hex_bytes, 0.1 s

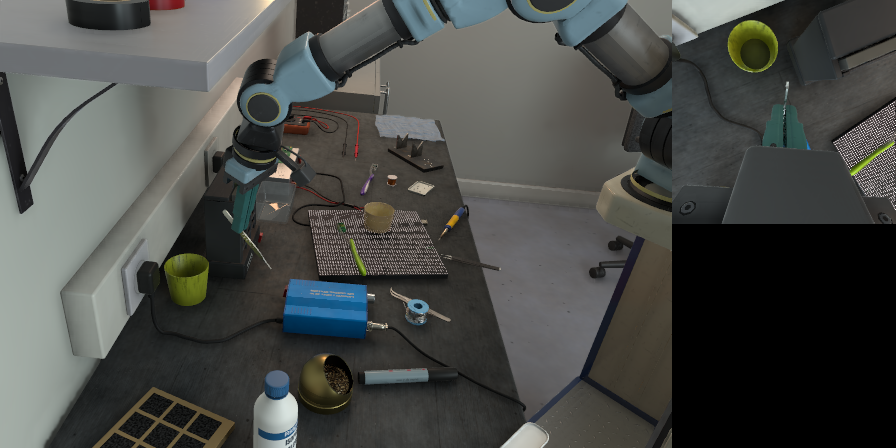R -117 458 778, -18 96 23, 51 -10 85, 1. Camera 616, 4 50 87, 100 -8 0

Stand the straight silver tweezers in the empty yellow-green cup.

91978383A7ED89E819FFF
